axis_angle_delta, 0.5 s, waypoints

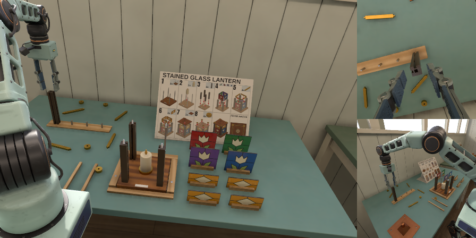R 609 261 198, 1 0 -100, -1 100 0, 46. Base. Camera -325 -319 657, 86 2 -51, 7 -99 8

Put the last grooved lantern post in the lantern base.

position: 0.1 -0.1 -3.5; rotation: 0.41 -0.12 -0.90 0.5
base: 0.0 0.0 0.0
